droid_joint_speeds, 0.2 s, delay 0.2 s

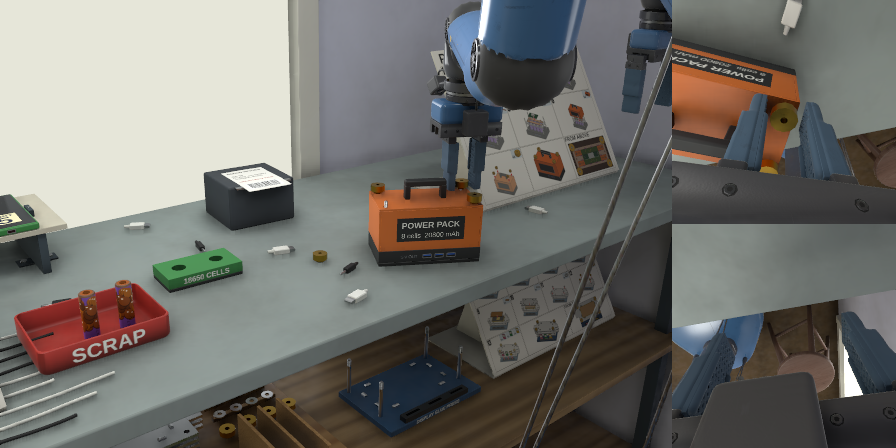R joints 40 2 113 0 -115 -40, 351 -443 188, 0 0 -100, 0 -100 0, 94. L joints -39 12 85 0 -97 -167, 414 -53 104, 0 1 -100, -43 -90 0, 30. Torso joints 830. Base. Camera -272 706 417, 75 -56 -36, -60 -80 0

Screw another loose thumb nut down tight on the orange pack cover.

[0.00, 0.00, 0.00, 0.00, 0.00, 0.00, 0.00, 0.00, 0.01, 0.00, 0.00, -0.01, 0.63, 0.62, 0.000, 0.000, 0.000, 0.00]
